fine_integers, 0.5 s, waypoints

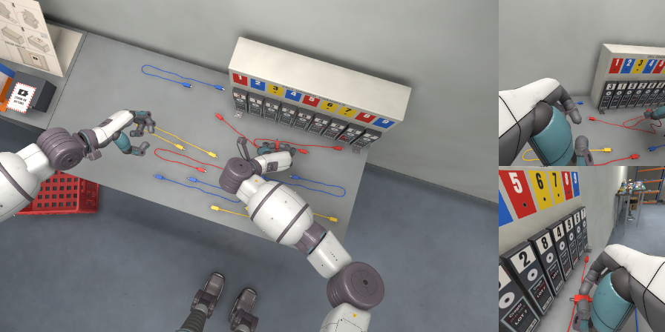R 733 85 101, 57 16 -81, 25 -97 -1, 1, tips 23 40 134, 28 67 136, 9 55 79. L 553 434 269, 7 -60 -80, -98 -19 6, 13, tips 24 -35 133, 26 -81 135, 8 -54 93. Base. Camera 463 57 1286, 14 7 -99, 43 -90 -1
73340,8474,10098,-28804,-3695,-9446,108,2310,3983,13357,2766,6716,13613,869,5546,7856,55275,43418,26853,20408,-16430,6185,1265,2415,-3459,13289,2578,-8129,13512,815,-5398,9282,0,0,0

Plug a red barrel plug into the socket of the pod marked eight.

76178,3132,12222,-28347,1185,-9165,0,2603,5778,12524,3099,5014,12553,867,5548,7846,55263,43358,26781,20410,-16427,6167,1293,2416,-3448,13290,2547,-8145,13516,813,-5397,9293,-12,-15,2
